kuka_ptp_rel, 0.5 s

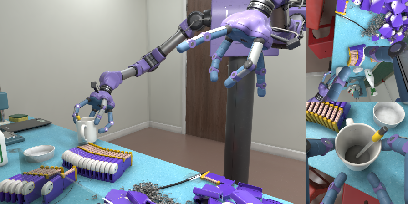R joints -4 52 83 -124 41 -77, 637 -599 822, 73 7 -68, -40 -77 -50, 88, tips 0 -62 178, 63 5 179, 0 45 175, -45 0 175. L joints 64 -17 45 52 -114 -86, 797 -48 1050, 17 -42 -89, 78 61 -14, 46, tips 0 33 179, 146 0 158, 0 -32 179, -146 0 157. Camera 1426 -2 1100, -92 -36 -18, -36 93 -1

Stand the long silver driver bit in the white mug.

R: PTP_REL {A1 0.18, A2 -1.26, A3 -0.71, A4 -1.13, A5 -0.23, A6 0.03}
R: GRIP(72.5)
R: SET_index({index_x -1.6, index_y 0.1, index_z -1.2})
L: GRIP(45.8)
